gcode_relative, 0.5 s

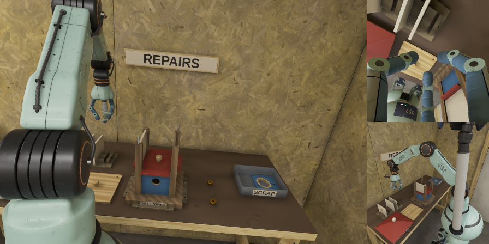R 545 127 242, -1 1 -100, 1 -100 -1, 34, tips 0 -25 147, 21 12 147, -21 12 147. Base. Camera -339 -224 610, 93 -1 -37, 3 -100 9

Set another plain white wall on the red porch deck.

G91 G1 X25.2 Y36.6 Z-91.0 A-0.7 B-0.4 C0.0 S33.6
